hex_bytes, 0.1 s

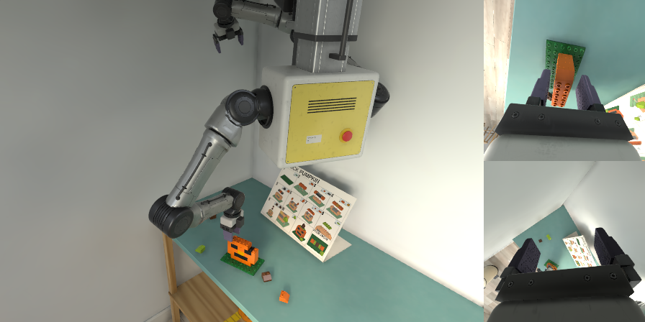R -51 141 1421, 12 85 52, 91 -30 28, 94. L -23 828 1000, 0 100 0, 52 0 86, 46. Base. Camera 947, 1 44 90, 100 -2 0

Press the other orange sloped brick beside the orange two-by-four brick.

80080080080080080000071A7C07807FF8027D4830800800800
